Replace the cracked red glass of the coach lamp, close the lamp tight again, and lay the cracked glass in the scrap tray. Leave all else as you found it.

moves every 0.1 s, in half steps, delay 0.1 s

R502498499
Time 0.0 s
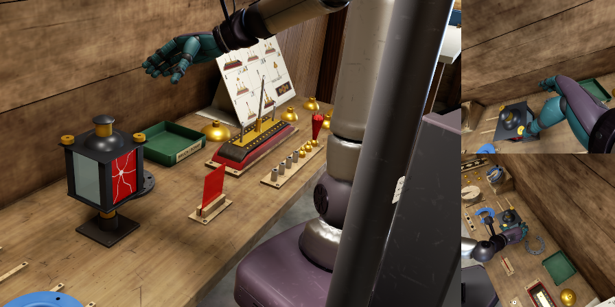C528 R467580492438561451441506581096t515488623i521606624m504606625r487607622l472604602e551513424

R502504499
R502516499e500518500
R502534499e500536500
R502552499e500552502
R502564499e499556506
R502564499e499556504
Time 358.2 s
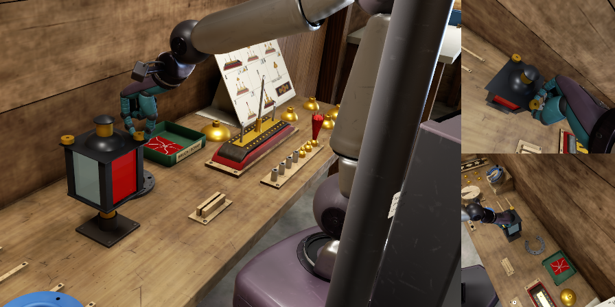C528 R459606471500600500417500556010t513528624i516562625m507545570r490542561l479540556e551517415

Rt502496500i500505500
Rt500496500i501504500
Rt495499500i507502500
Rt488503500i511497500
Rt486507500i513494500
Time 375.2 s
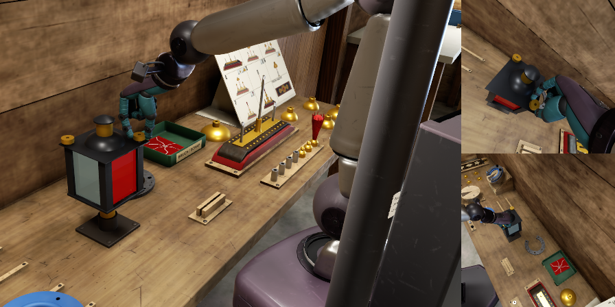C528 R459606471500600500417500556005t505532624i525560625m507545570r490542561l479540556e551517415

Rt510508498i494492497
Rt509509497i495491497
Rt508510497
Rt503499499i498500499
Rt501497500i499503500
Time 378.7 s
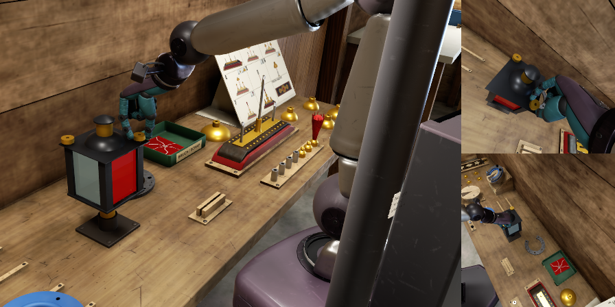C528 R459606471500600500417500556001t502534624i528556625m507545570r490542561l479540556e551517415

Rt509505499
Rt510505499i495494497
Rt510506498i494494497
Rt511507498i494494497
Rt511508498i494493497
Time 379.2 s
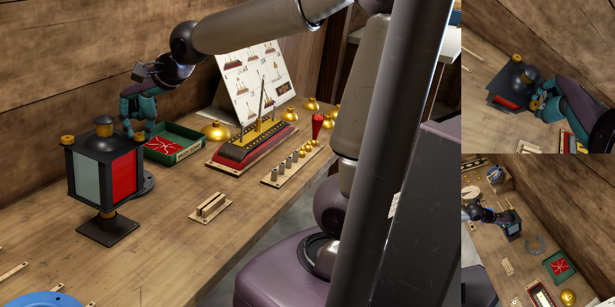C528 R459606471500600500417500556007t507530624i522560625m507545570r490542561l479540556e551517415

Rt510509497i495492497
Rt509510497
Rt504500500i498501500
Rt502497500i499504500
Rt501497500i501505500
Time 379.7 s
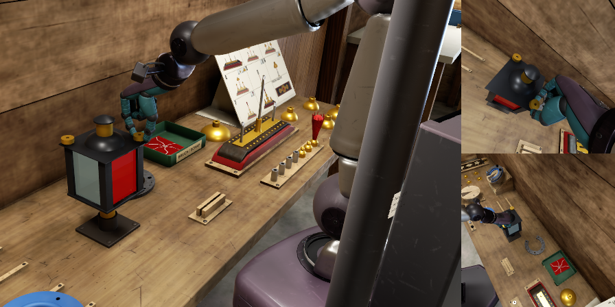C528 R459606471500600500417500556013t514526625i515563625m507545570r490542561l479540556e551517415

Rt496498499i504503499
Rt490501500i509499500
Rt486505500i512495500
Rt488507500i511493500
Rt495508499i505493499
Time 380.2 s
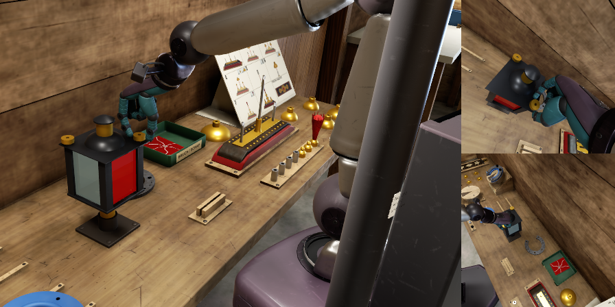C528 R459606471500600500417500556012t503527624i527563625m507545570r490542561l479540556e551517415

Rt503509499i498491498
Rt508510499i494490498
Rt510507500
Rt509506500
Rt509506499i496493497
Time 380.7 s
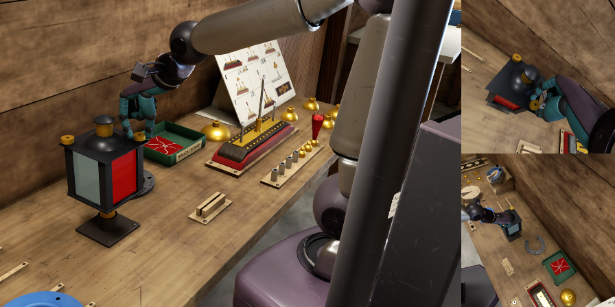C528 R459606471500600500417500556002t502533624i527557625m507545570r490542561l479540556e551517415

Rt509506499i495494497
Rt510506498i494494496
Rt511506498i493493497
Rt512507498i494493497
Rt511508498i495492497
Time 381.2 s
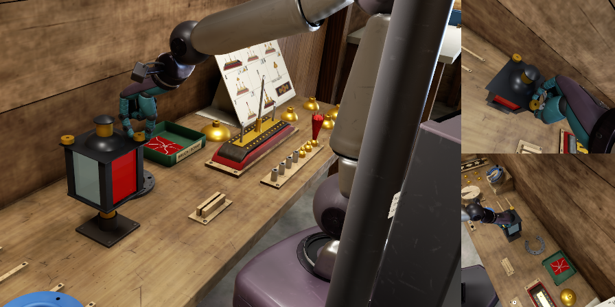C528 R459606471500600500417500556007t507530624i521561625m507545570r490542561l479540556e551517415

Rt509510497
Rt505500500i498500500
Rt503497500i499503500
Rt502496500i499504500
Rt499497500i502503500
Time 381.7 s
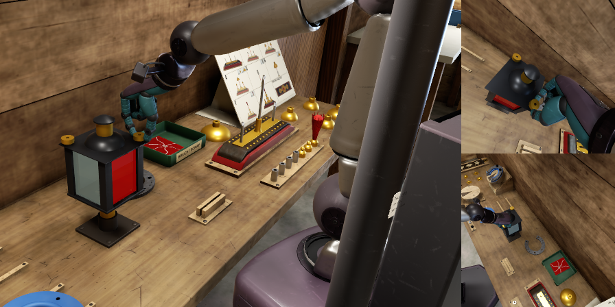C528 R459606471500600500417500556014t514525624i515564625m507545570r490542561l479540556e551517415

Rt493500500i508501500
Rt487504500i512497500
Rt487507500i513493500
Rt492508499i507493499
Rt500509499i500492498
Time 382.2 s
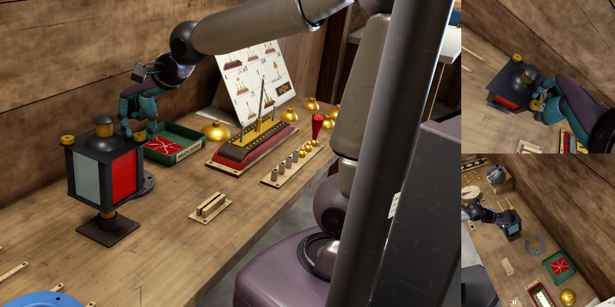C528 R459606471500600500417500556009t500529624i530561625m507545570r490542561l479540556e551517415

Rt507510499i495490498
Rt509509499i494490498
Rt509505500i495492498
Ri495493497
Rt510505499i495493497
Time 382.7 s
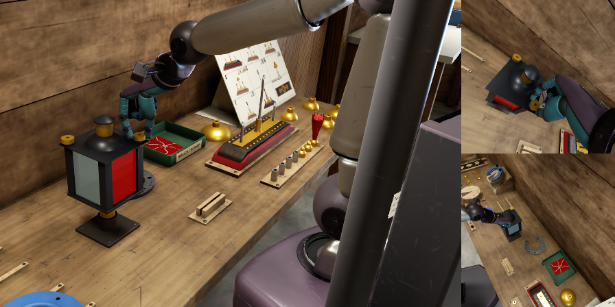C528 R459606471500600500417500556002t502534624i528557625m507545570r490542561l479540556e551517415

Rt510505499i494493497
Rt511506498i494493496
Rt511506498i494492496
Rt511508498i495492497
Rt511508498i496491497
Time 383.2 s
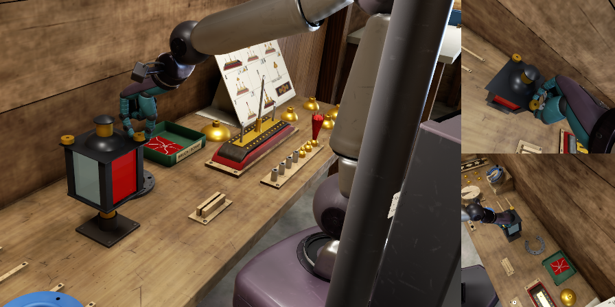C528 R459606471500600500417500556008t508530624i520561625m507545570r490542561l479540556e551517415

hold
Rt504498500i498501500
Rt503495500i500504500
Rt501496500i501504500
Rt496498500i505502500
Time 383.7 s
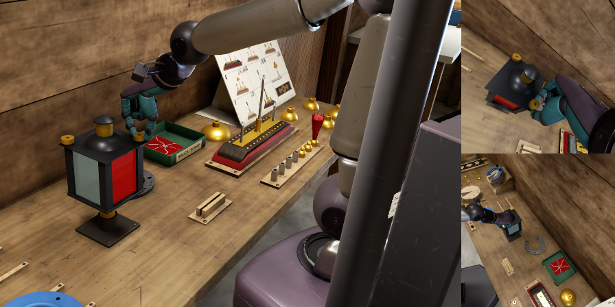C528 R459606471500600500417500556014t514526624i515564625m507545570r490542561l479540556e551517415

Rt489502500i510499500
Rt486506500i513495500
Rt490508500i510493500
Rt497508499i503492499
Rt505509499i497491498
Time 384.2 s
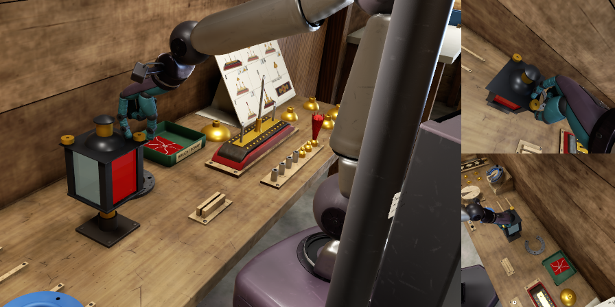C528 R459606471500600500417500556005t500532624i530559625m507545570r490542561l479540556e551517415

Rt508510499i494490497
Rt509506500i495492498
hold
Rt509505499i495493497
Rt509506499i494493497
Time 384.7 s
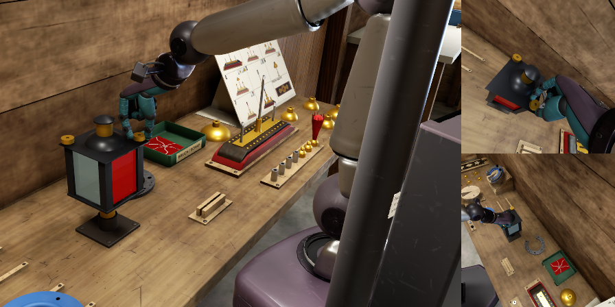C528 R459606471500600500417500556003t504533624i527558626m507545570r490542561l479540556e551517415

Rt510506498i494493496
Rt510507498i494493497
Rt510508497i494492496
Rt509509497i495491497
Rt508510497i497491497
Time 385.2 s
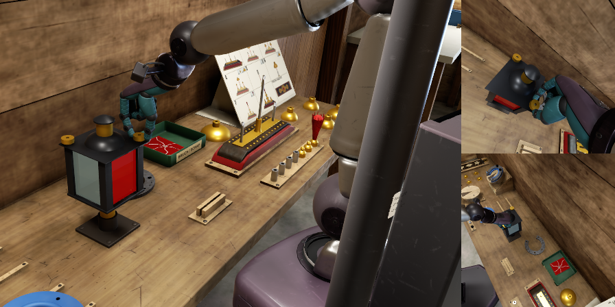C528 R459606471500600500417500556009t511529624i518561625m507545570r490542561l479540556e551517415

Rt503500500i498500500
Rt502497500i500503500
Rt501496500i500504500
Rt498497500i503503500
Rt491500500i508500500
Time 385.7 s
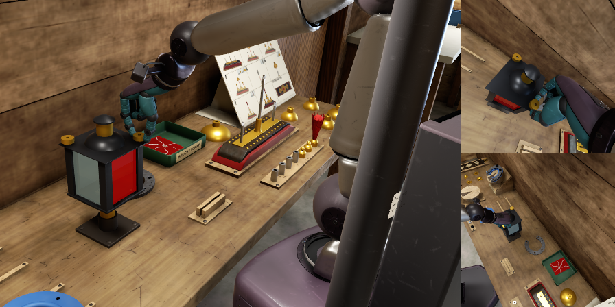C528 R459606471500600500417500556015t514525624i516565625m507545570r490542561l479540556e551517415

Rt487504500i513496500
Rt487507499i512493499
Rt494508499i506493499
Rt501509500i499492499
Rt507510499i494490498
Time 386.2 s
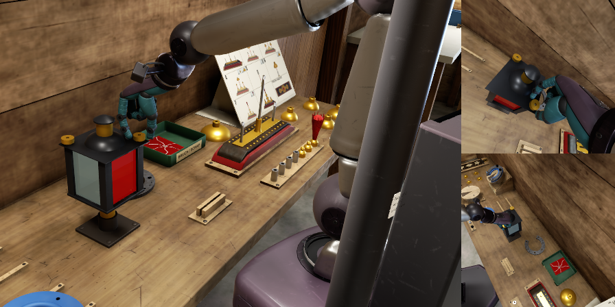C528 R459606471500600500417500556005t500532624i530558625m507545570r490542561l479540556e551517415

Rt508509499i494490497
Rt508505500i495493498
Rt509505500i496494498
Rt509505499i495494497
Rt510505499i495494497
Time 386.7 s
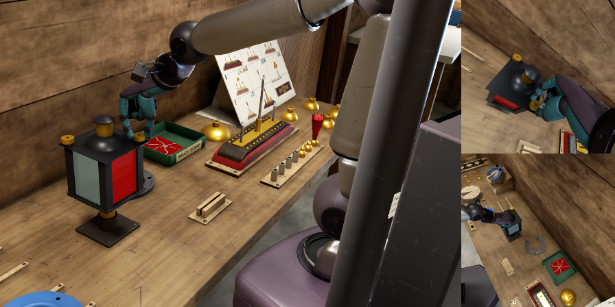C528 R459606471500600500417500556002t503534624i526557625m507545570r490542561l479540556e551517415

Rt511506498i494494497
Rt511507498i494493497
Rt511508497i495492497
Ri496491497
Ri498491497
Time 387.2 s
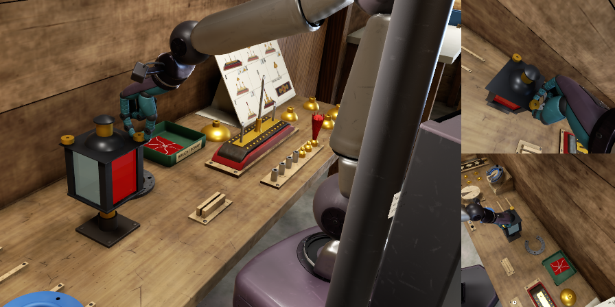C528 R459606471500600500417500556009t512528624i518561625m507545570r490542561l479540556e551517415

R502500499t502498500i498503500
Rt501496500i499505500
Rt499496500i501505500
Rt494499500i506502500
Rt489503500i512497500
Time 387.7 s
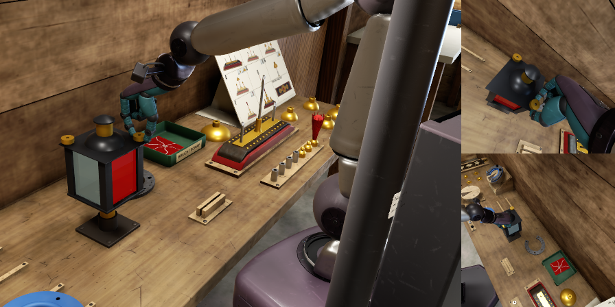C528 R459606471500600500417500556016t513524624i516566625m507545570r490542561l479540556e551517415

Rt487507500i513494500
Rt491508499i509493499
Rt498508500i502492499
Rt505509499i496491498
Rt508510499i494490497
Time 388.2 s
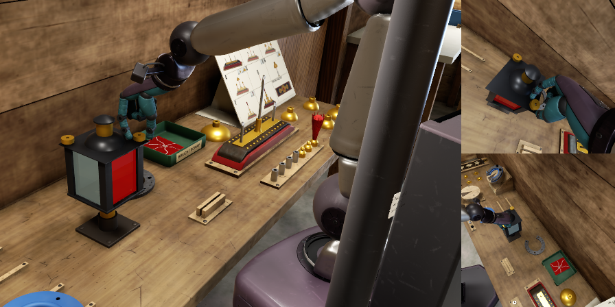C528 R459606471500600500417500556002t500533624i530557625m507545570r490542561l479540556e551517415

Rt509506500i495493498
hold
Rt509505499i495494498
Rt509505498i494494497
Rt511505498i494494497
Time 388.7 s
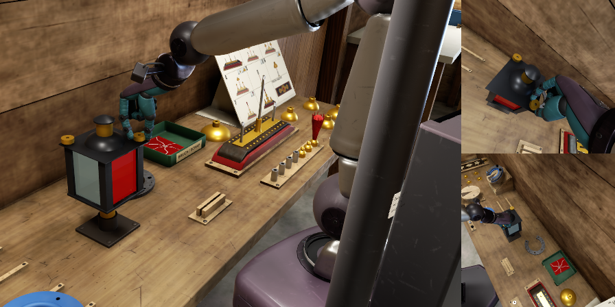C528 R459606471500600500417500556004t504532624i525558625m507545570r490542561l479540556e551517415

Rt511507498i494493497
Rt511508498i495492497
Rt510509497i496492497
Ri497491497
Rt504500499i498501499
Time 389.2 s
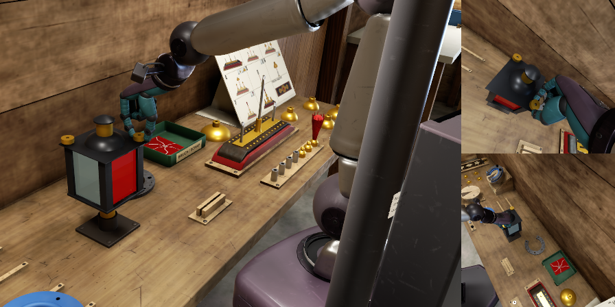C528 R459606471500600500417500556010t512528624i517561625m507545570r490542561l479540556e551517415

Rt502497500i499504500
Rt501497500i500505500
Rt497498500i504503500
Rt490501500i509499500
Rt486505500i513495500
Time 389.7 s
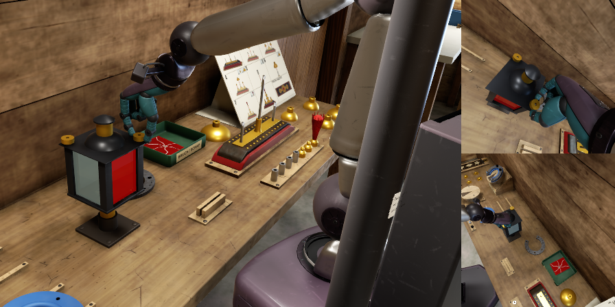C528 R459606471500600500417500556016t510525624i520566625m507545570r490542561l479540556e551517415

Rt488507500i511493500
Rt496508499i505492499
Rt503509499i498491498
Rt508511499i494490497
Rt509507500i494492498
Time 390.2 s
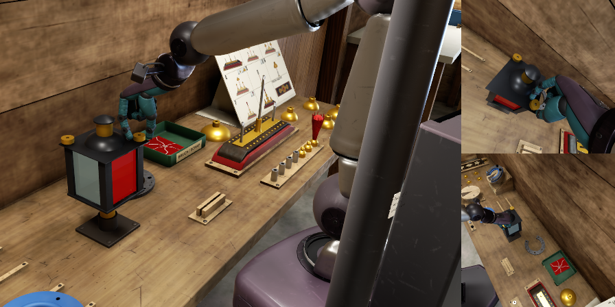C528 R459606471500600500417500556002t501534624i529557625m507545570r490542561l479540556e551517415

Ri495493498
Rt509506499
Rt509506499i495493497
Rt510506499i494493497
Rt511506498i493493497
